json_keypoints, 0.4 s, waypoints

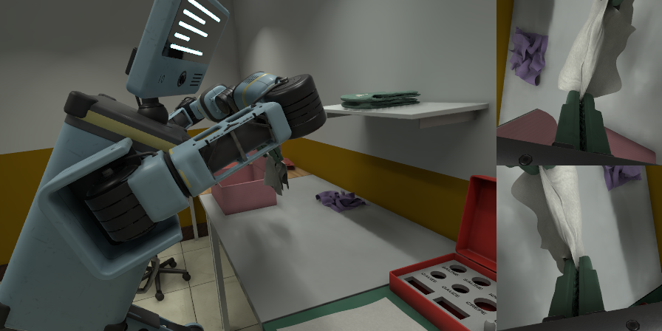R 469 93 256, 46 10 -89, 89 -6 45, 3. L 466 197 255, 47 -8 -88, -88 -4 -47, 3. Base. Camera 139 -774 466, 25 94 -24, 95 -28 -10
{"right": {"points": [414.8, 82.0, 362.3, 459.4, 94.1, 251.0, 479.5, 92.8, 261.2]}, "left": {"points": [409.3, 206.2, 360.2, 455.8, 196.6, 249.4, 475.7, 197.5, 259.9]}, "base": [0.0, 0.0, 0.000]}

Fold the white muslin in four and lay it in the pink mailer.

{"right": {"points": [415.4, 81.9, 362.5, 461.1, 93.7, 251.7, 478.9, 92.5, 260.8]}, "left": {"points": [409.8, 206.0, 359.7, 455.1, 196.3, 248.3, 477.4, 197.4, 260.1]}, "base": [-3.6, 60.7, 0.000]}
